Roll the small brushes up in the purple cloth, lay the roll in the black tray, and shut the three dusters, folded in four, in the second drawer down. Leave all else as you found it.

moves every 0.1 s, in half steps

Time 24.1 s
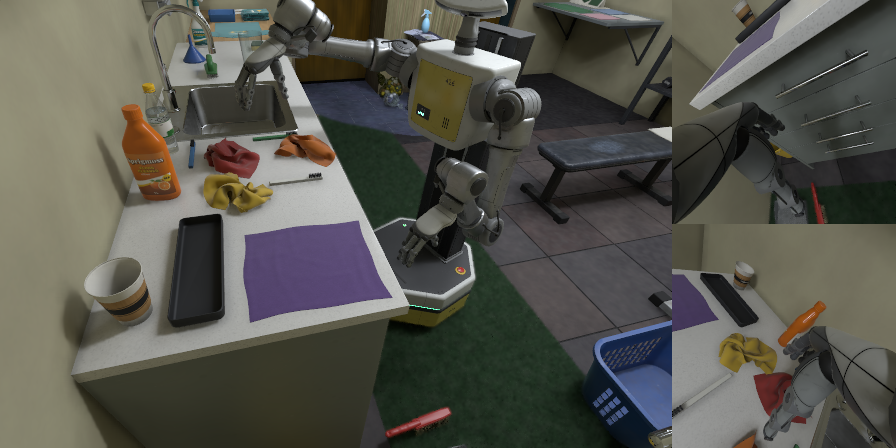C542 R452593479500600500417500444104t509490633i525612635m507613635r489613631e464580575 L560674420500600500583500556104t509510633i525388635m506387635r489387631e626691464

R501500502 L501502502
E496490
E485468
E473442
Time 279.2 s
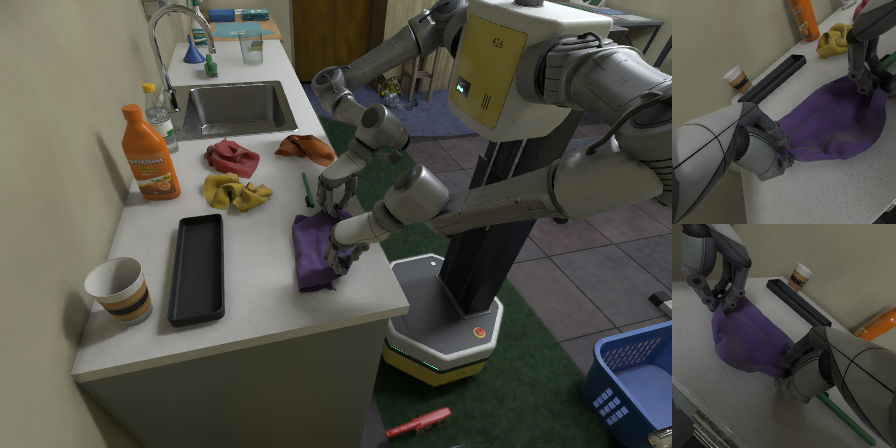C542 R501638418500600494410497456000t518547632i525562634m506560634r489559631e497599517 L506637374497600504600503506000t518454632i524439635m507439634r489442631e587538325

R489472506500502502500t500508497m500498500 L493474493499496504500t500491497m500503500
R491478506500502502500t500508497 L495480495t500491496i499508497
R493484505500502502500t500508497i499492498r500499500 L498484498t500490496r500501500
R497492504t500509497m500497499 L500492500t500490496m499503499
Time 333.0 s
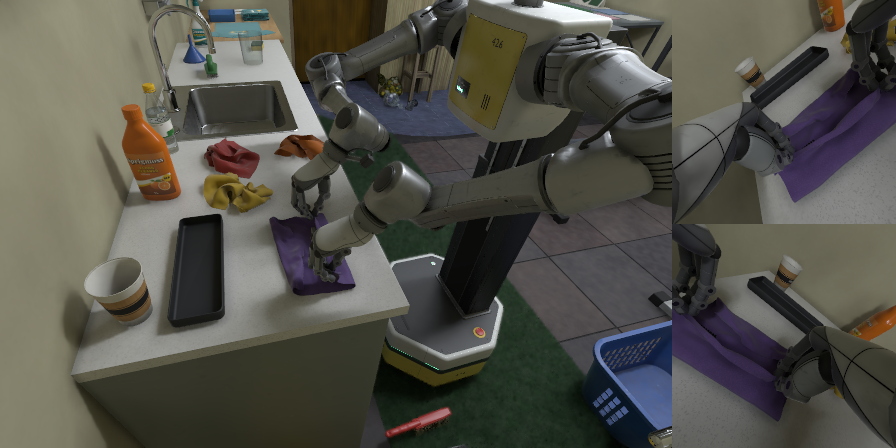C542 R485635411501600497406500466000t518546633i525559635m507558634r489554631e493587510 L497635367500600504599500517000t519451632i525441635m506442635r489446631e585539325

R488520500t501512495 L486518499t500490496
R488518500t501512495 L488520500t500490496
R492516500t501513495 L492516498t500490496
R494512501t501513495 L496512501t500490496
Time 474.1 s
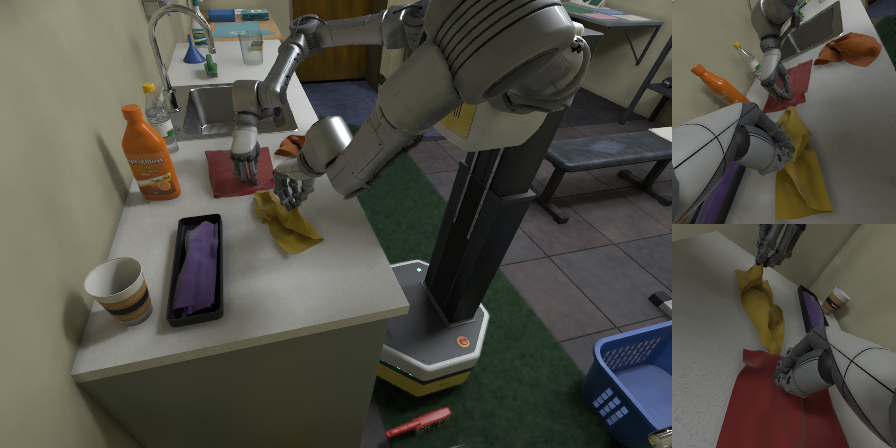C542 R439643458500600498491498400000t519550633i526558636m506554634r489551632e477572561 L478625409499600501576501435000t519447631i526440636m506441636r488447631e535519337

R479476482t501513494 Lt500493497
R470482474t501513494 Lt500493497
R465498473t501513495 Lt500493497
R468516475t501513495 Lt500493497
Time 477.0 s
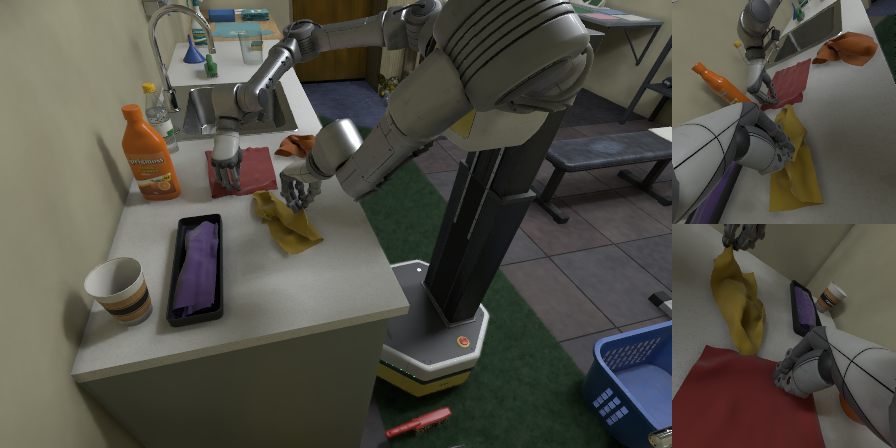C542 R429643450500600499491499400000t518549634i526556636m506553634r489551632e472574550 L482626408499600501577502437000t519447631i526440636m506441636r488447631e536520335

Rt501515494 L522510494500496500500t500493497
Rt501515494 L521510496t500493497
Rt501515494 L521510496500498500500t500493497
Rt501515494 L519510496500498500500t500493497
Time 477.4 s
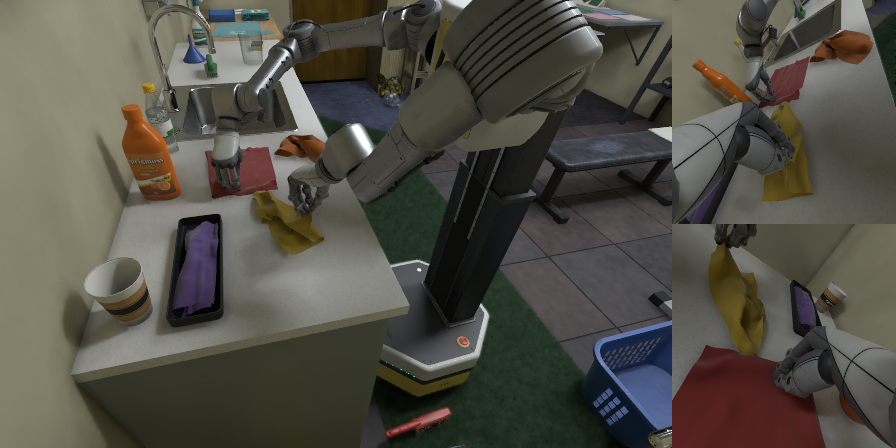C542 R429643450500600499491499400000t518549634i526556636m506553634r489551632e472574550 L486628407499600501579502438000t519447631i526440636m506441636r488447631e539522333

Rt501515494 L520510494500496500500t500493497
Rt501515494 L520510494t500493497
Rt501515494 L520510494500498500500t500493497
Rt501515494 L520510492500498500500t500493497
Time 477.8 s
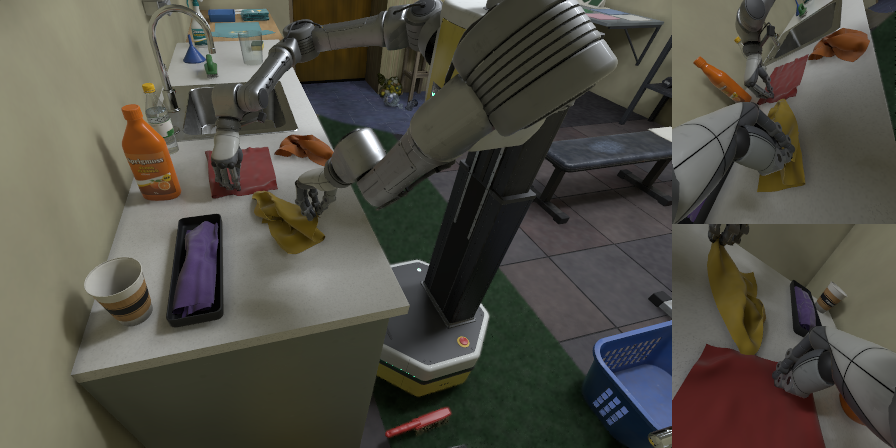C542 R429643450500600499491499400000t518549634i526556636m506553634r489551632e472574550 L490629405498600501580502440000t519447631i526440636m506441636r488447631e541524330

Rt501515494 L518508489500498500500t500493497
Rt501515494 L518508489500498500500t500493497
Rt501515494 L518510489500496500500t500493497
Rt501515494 L518510489t500493497
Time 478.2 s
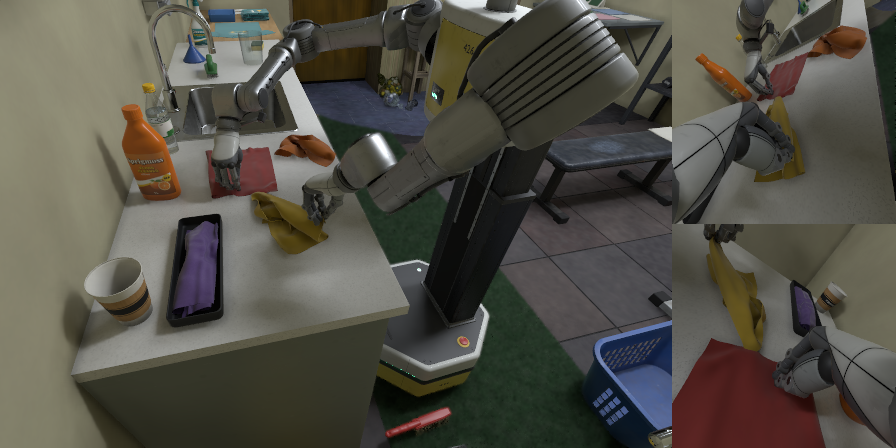C542 R429643450500600499491499400000t518549634i526556636m506553634r489551632e472574550 L494631403498600501581502442000t519447631i526440636m506441636r488447631e544525327

Rt501515494 L516508491t500493497
Rt501515494 L512506492t500493497
Rt501515494 L507506495500498500500t500493497
Rt501515494 L504504499t500493497
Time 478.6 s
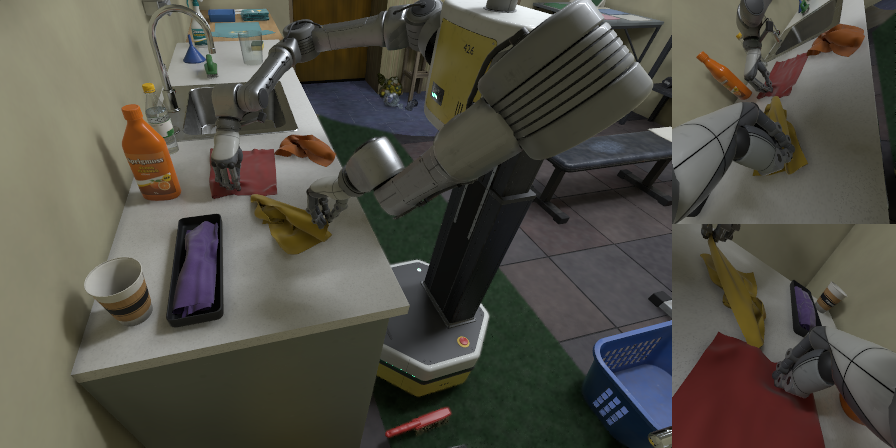C542 R429643450500600499491499400000t518549634i526556636m506553634r489551632e472574550 L496632401498600501582502443000t519447631i526440636m506441636r488447631e547527326

Rt501515494 L502502500t500493497
Rt501515494 Lt500493497
Rt501515494 Lt500493497
Rt501515494 Lt500493497
Rt501515494 Lt500493497
Rt501515494 Lt500493497
Rt501515494 Lt500493497
Rt501515494 Lt500493497
Rt501515494 Lt500493497
Rt501515494 L502502498t500493497
Rt501515494 Lt500493497
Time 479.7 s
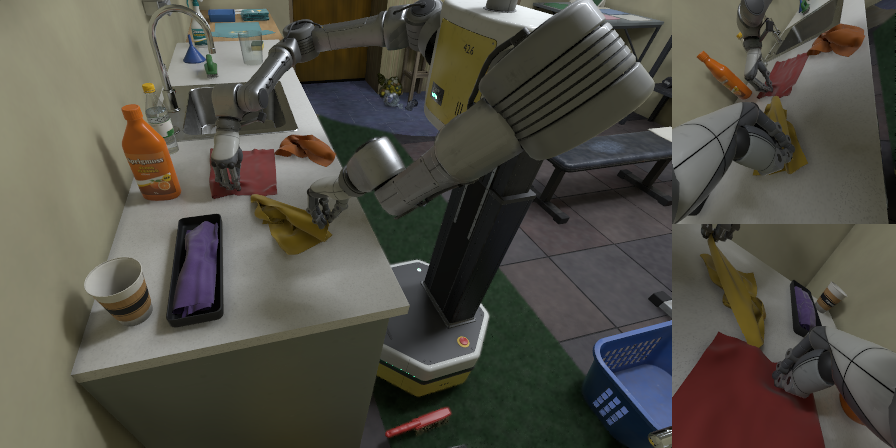C542 R429643450500600499491499400000t518549634i526556636m506553634r489551632e472574550 L496631401498600501582502443000t519447631i526440636m506441636r488447631e547527325

Rt501515494 Lt500493497
Rt501515494 Lt500493497
Rt501515494 Lt500493497
Rt501515494 Lt500493497
Rt501515494 L504502501t500493497
Rt501515494 L508502500t500493497
Rt501515494 L512502500t500493497
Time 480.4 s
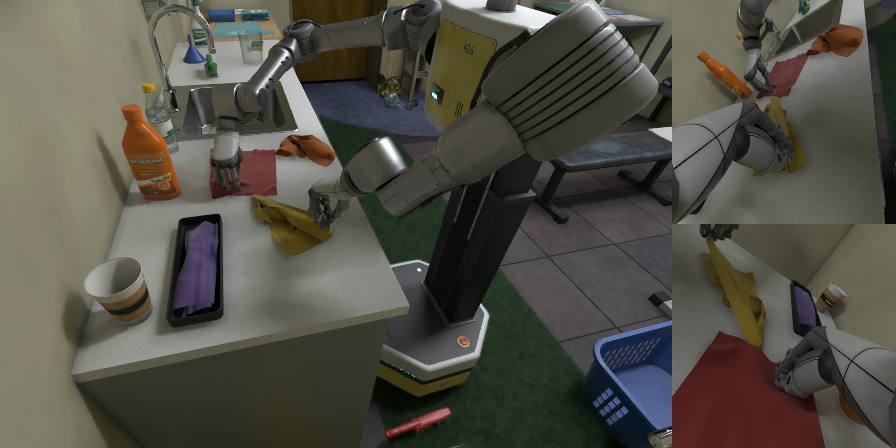C542 R429643450500600499491499400000t518549634i526556636m506553634r489551632e472574550 L497631401498600501582502443000t519447631i526440636m506441636r488447631e548527325

Rt501515494 L516502501t500493497
Rt501515494 L518502501t500493497
Rt501515494 L518502501t500493497e504488501
Rt501515494 L516502499500500498500t500493497e504488503
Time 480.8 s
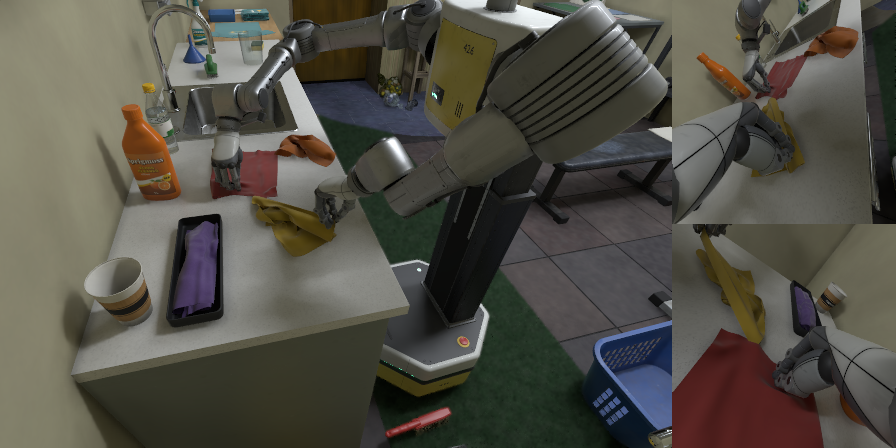C542 R429643450500600499491499400000t518549634i526556636m506553634r489551632e472574549 L501631401498600501582502443000t519447631i526439636m506440636r488447631e549527324

Rt501515494 L516502499t500493497
Rt501515494 L515502499t500493497
Rt501515494 L512502500t500493497
Rt501515494 Lt500493497
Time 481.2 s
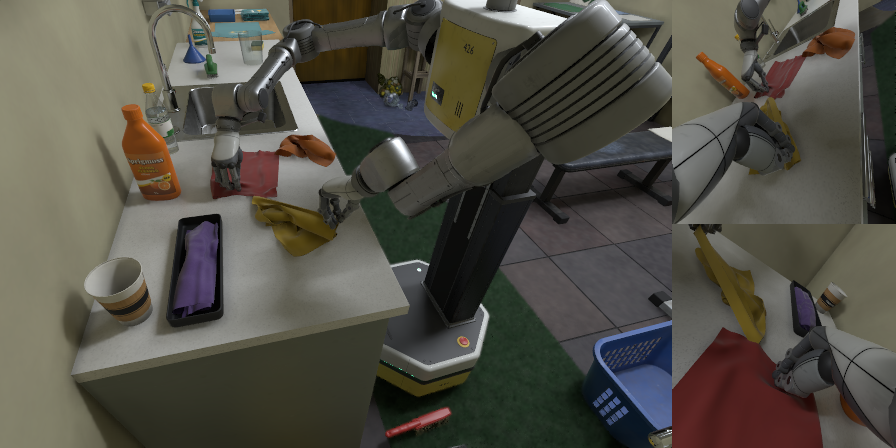C542 R429643450500600499491499400000t518549634i526556636m506553634r489551632e472574549 L503631401499600501582502443000t519447631i526440636m506442635r488447631e550527324

Rt501515494 Lt500493497
Rt501515494 Lt500493497
Rt501515494 Lt500492497
Rt501515494 Lt500492497
Rt501515494 Lt500492497r500498500
Rt501515494 Lt500492497
Rt501515494 Lt500492497
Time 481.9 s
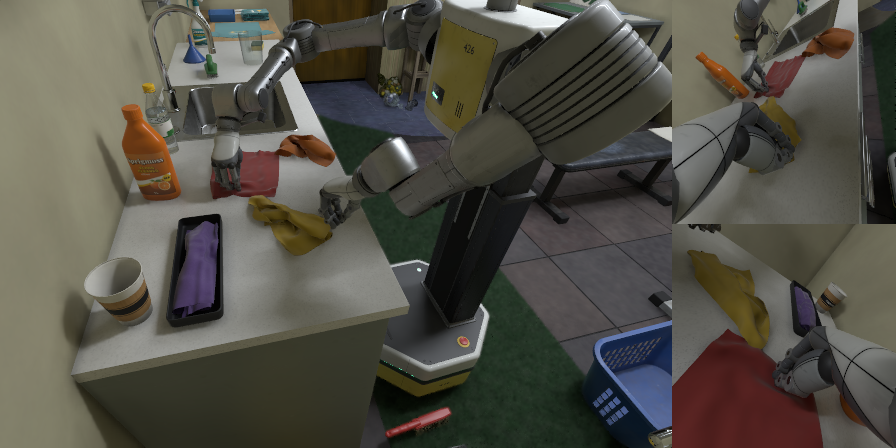C542 R429643450500600499491499400000t518549634i526556636m506553634r489551632e472574549 L503631401499600501582502443000t519447631i526440636m506444635r488445631e550527324

Rt501515494 L497498504500498500500t499497498i498507497m500499499r500496501
Rt501515494 L491494506500492500500t497517503i500490501m500488502r500482502
Rt501515494 L481486513500486500500t494535503i500470501m500467502r500470501
Rt501515494 L470480517500480500500t493541503i502466500m500465501r500469500
